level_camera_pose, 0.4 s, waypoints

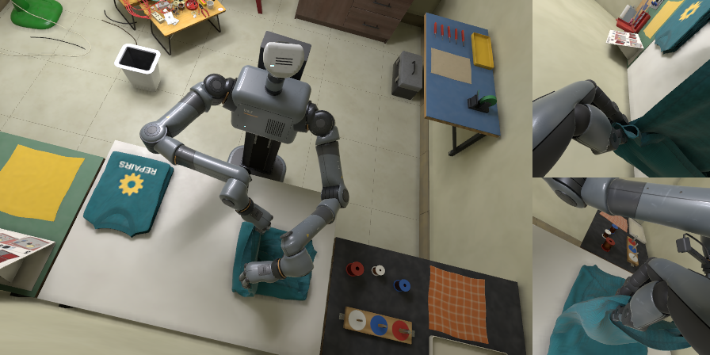R 120 1081 266, 6 100 -3, 87 -7 -49, 1, tips 15 37 124, 24 55 125, 6 54 126, -13 48 121. L 79 1082 68, -21 94 -26, 98 22 0, 0, tips 11 -39 123, 24 -48 124, 6 -55 128, -13 -48 121. Base. Camera 1324, 12 92 38, 99 -13 0
R530770316506600497587493451001t500500500i500500500m500500500r500500500 L520770267479594474598522500000t500500500i500500500m500500500r500500500 B500500500

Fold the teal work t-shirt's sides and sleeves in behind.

R521762319509600496584490447000t508543475i498475487m500484491 L510762269480594473598522503000t512461478i498521488m500520489r499500500
